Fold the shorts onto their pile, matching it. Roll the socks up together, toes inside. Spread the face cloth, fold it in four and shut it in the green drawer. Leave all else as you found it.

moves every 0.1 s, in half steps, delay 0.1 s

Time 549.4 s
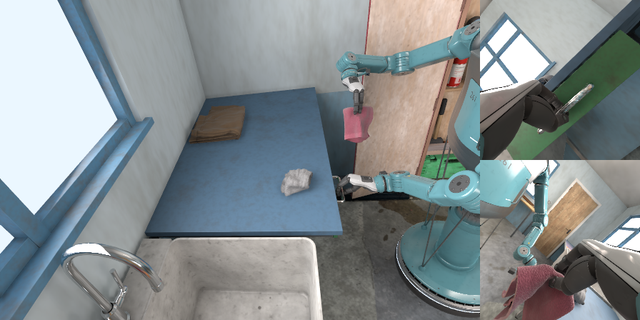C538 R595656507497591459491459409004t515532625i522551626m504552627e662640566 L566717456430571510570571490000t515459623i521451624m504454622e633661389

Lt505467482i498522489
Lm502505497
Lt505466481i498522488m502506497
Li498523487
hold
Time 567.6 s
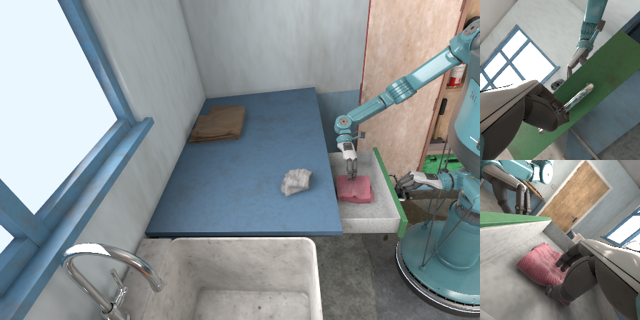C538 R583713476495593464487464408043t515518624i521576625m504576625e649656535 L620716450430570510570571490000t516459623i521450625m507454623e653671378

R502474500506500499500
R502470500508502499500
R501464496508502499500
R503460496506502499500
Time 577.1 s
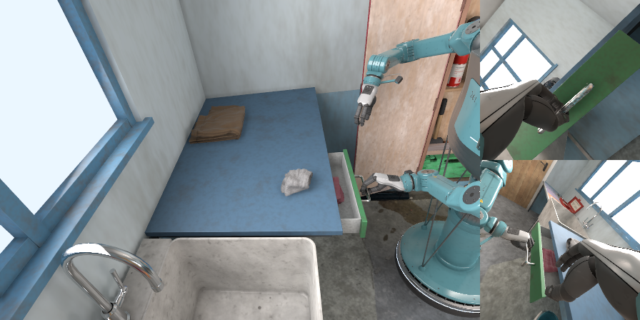C538 R602666504493599492432489427042t515518624i521575625m504576626e671631576 L588717454430570510570571490000t516459623i521450625m507455622e640665382

R505496509500508500500 L466496505
R505496507500508500500 L468496504
R505496507500506500500 L468496504
R505496509500506500500 L468496504
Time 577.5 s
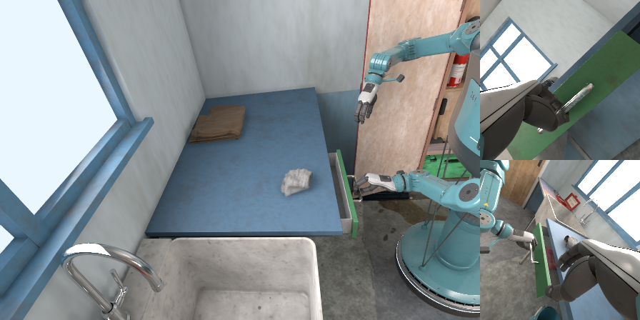C538 R603665506492599493428489431042t515518624i521575625m504576626e673630577 L581717454430570510570571490000t516459623i521450625m507455622e638664384

R503496508500506500500 L470496504
R503496506500506500500 L472496504e485490510
R503498504500506500500 L472496504
R503498504500506500500 L474496503
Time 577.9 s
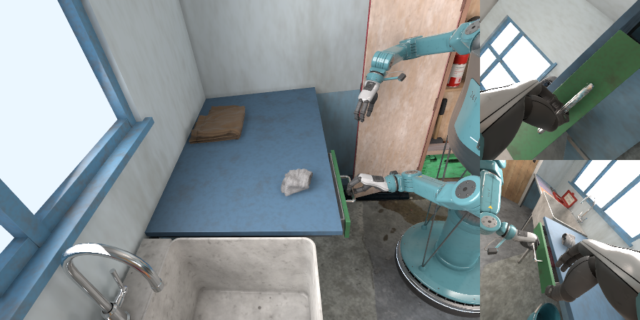C538 R603664507492599493425489434042t515518624i521575625m504576626e675629578 L575717455430570510570571490000t516459623i521450625m507455622e636663386

R502498502500506500500 L476496503
R502498502500506500500 L478496503
R500500502500506500500 L478496505
L482496504
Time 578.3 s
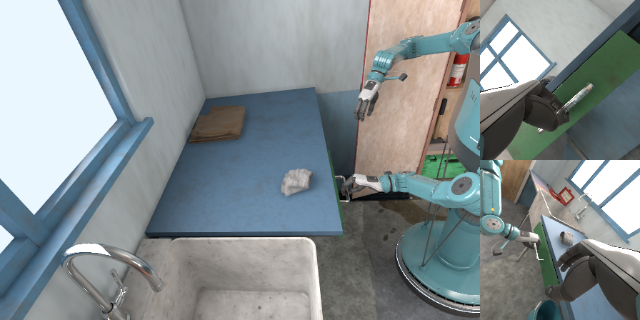C538 R604663508492599493422489438042t515518624i521575625m504576626e675629578 L570717456430570510570571490000t516459623i521450625m507455622e634662388

R502500500500502500500 L494496503
Lt504466480i497525486
hold
hold
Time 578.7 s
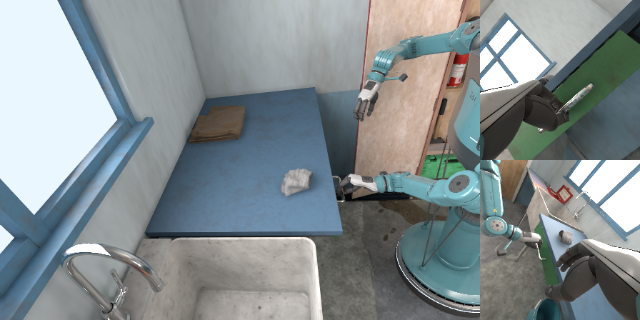C538 R604664508492599493421489440042t515518624i521575625m504576626e676629578 L566717456430570510570571490000t516458623i521450625m507454623e633661389

hold
hold
hold
R504498501
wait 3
L506496501
L502496502
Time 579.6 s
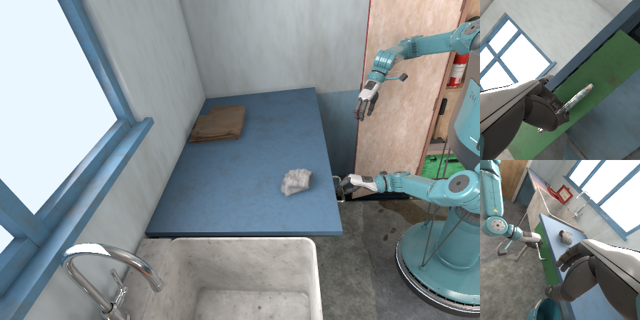C538 R604664508492599493421489440042t515518624i521575625m504576626e676629579 L566717456430570509570571491000t516458623i522450625m507454623e633661389

L500494502
L496494503500500500500i497524487
L494496503
L494496503t505465480
